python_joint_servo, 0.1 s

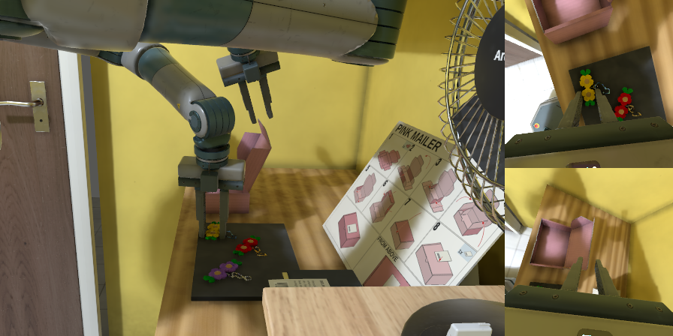R joints 87 20 -85 98 -122 82 28, 725 -9 251, 51 10 -85, 69 -64 34, 30. L joints 84 3 -113 98 -107 75 136, 524 -52 24, 13 10 -99, 59 -81 0, 32. Torso joints 754. Base. Camera -41 -614 416, 74 60 -30, 64 -77 5
right.servo_j([1.515, 0.349, -1.482, 1.711, -2.125, 1.428, 0.480])
right.gripper.move(0.030)
left.servo_j([1.462, 0.060, -1.964, 1.714, -1.874, 1.315, 2.381])
left.gripper.move(0.032)
torso.move(0.754)
base.move(0.000, 0.000, 0.000)

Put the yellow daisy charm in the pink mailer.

right.servo_j([1.516, 0.349, -1.481, 1.709, -2.124, 1.428, 0.479])
left.servo_j([1.507, 0.078, -1.934, 1.758, -1.840, 1.343, 2.373])
left.gripper.move(0.030)
